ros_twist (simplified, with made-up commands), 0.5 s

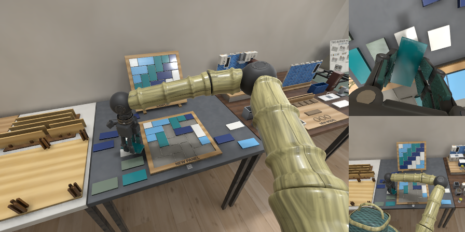R 647 72 65, 0 0 -100, 87 -49 0, 47. Base. Camera 134 -18 625, 76 -16 -63, -21 -98 0

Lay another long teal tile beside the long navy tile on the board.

twist: {linear: {x: 0.088, y: -0.161, z: 0.000}, angular: {x: 0.00, y: 0.00, z: -0.72}}
gripper: {position: 0.038}
cmd_vel: {linear: {x: 0.000, y: 0.000}, angular: {z: 0.000}}
